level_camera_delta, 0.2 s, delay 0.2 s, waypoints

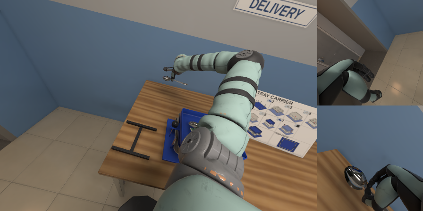R 161 348 682, 2 99 13, 14 -13 98, 0, tips 15 30 91, 16 43 92, 6 38 53. L -534 291 -245, 0 100 0, 85 0 -53, 32, tips 12 -17 105, 18 -62 105, 4 -62 106. Base. Head -56 35. Camera 513, 12 66 74, 98 -18 0

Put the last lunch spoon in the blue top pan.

R495470472499500500501t501512493i502490493m500500500 L500500500500500500501t500501500i500500500m500500500 B500500500
